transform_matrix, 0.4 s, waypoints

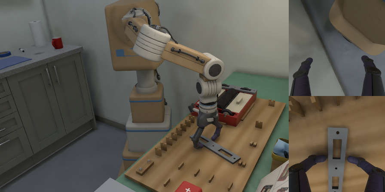R 290 -514 836, 0 0 -100, 74 67 0, 50, tips 0 -33 131, 0 33 131. L 46 333 463, 9 0 -100, -76 -65 -7, 126, tips 0 75 146, 0 -74 147. Base. Camera 206 -1272 1409, -16 89 -43, 99 13 -9
right matrix: -0.670 0.742 0.004 0.290 0.742 0.670 -0.003 -0.514 -0.005 0.001 -1.000 0.836; gripper: 0.050; thumb: 0.000 -0.033 0.131; index: 0.000 0.033 0.131
left matrix: 0.644 -0.760 0.085 0.046 -0.763 -0.646 0.000 0.333 0.055 -0.065 -0.996 0.463; gripper: 0.126; thumb: 0.000 0.075 0.146; index: 0.000 -0.074 0.147
base: 0.000 0.000 0.000

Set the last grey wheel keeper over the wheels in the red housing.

right matrix: -0.670 0.743 0.004 0.290 0.743 0.670 -0.003 -0.514 -0.005 0.001 -1.000 0.833; gripper: 0.022; thumb: 0.000 -0.025 0.129; index: 0.000 0.023 0.130
left matrix: 0.644 -0.760 0.085 0.047 -0.763 -0.646 -0.001 0.332 0.056 -0.064 -0.996 0.463
